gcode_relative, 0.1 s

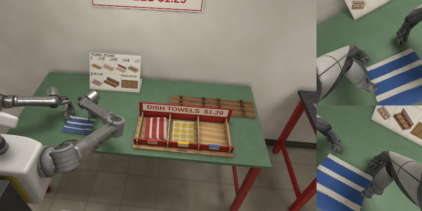R 716 -85 45, -37 21 -90, 93 0 -38, 85, tips 10 1 134, 25 102 136, 6 101 136, -11 102 131. L 712 68 44, -37 -21 -91, -93 0 38, 85, tips 10 0 134, 25 -101 135, 7 -102 135, -11 -102 131. Base. Camera -464 -684 1363, 71 7 -70, 11 -99 1

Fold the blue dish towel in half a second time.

T1 G91 G1 X0.4 Y0.0 Z0.4
T2 G91 G1 X0.4 Y-0.1 Z0.3 A0.0 B0.0 C0.0 S84.4
